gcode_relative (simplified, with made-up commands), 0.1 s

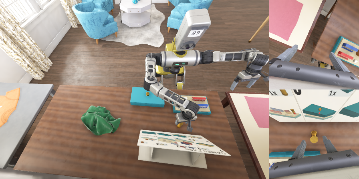R 537 -41 861, 0 0 -100, 13 -99 0, 57. L 331 369 971, 21 2 -98, 14 -99 1, 109. Base. Camera 823 -310 1674, -57 -6 -82, -2 100 -6

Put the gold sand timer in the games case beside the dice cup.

T1 G91 G1 X0.2 Y0.0 Z-8.0
